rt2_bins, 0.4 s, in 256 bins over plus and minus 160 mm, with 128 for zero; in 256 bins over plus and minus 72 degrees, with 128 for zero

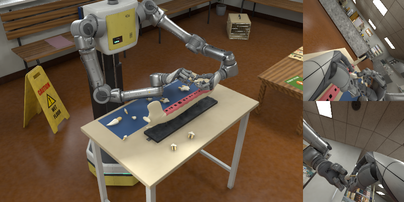R 617 93 228, 92 28 -28, 29 1 96, 0, tips 18 40 122, 19 60 124, 7 48 70, -11 46 62. L 622 104 224, -77 -63 -11, -64 75 19, 14, tips 16 -29 123, 18 -72 124, 7 -47 80, -11 -44 71. Base. Camera 1480 -1031 1064, -60 56 -57, 69 72 -1

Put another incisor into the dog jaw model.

0 128 128 128 128 128 128 254 128 128 128 129 127 127 128 129 126 128 128 128 127 127 128 129 131 126 236 129 124 128 128 132 128 128 128 128 128 128 128 128 128 128
